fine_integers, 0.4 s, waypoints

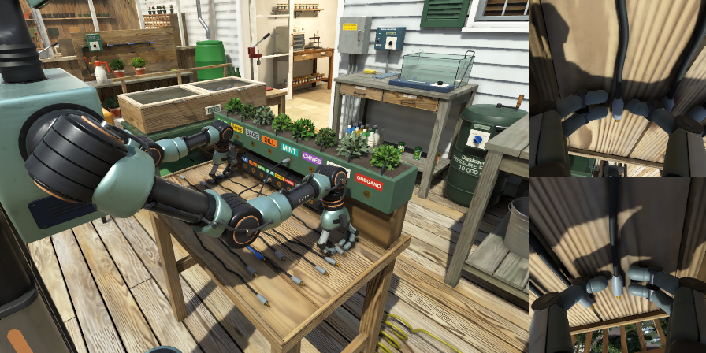R 633 -286 1, 2 -21 -98, 98 -18 6, 24, tips 0 -21 129, 12 20 130, -12 20 131. L 629 351 1, 3 20 -98, -99 -15 -6, 24, tips 0 21 129, 12 -20 130, -12 -20 131. Base. Camera 28 -704 629, 55 69 -47, 77 -63 -3
63326,-28560,93,22819,18866,-1737,2415,0,-2124,12913,1151,1996,12995,-1152,2007,13053,62859,35080,93,-22556,19192,1572,2421,0,2109,12914,1152,-2033,13010,-1151,-2011,13080,0,0,0

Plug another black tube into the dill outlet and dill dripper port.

63291,-28570,-53,22818,18883,-1771,1153,0,-1485,12912,1151,1342,13008,-1151,1192,13057,62823,35072,-27,-22529,19233,1613,1075,0,1465,12965,1152,-1268,13043,-1151,-1193,13084,-4,0,0
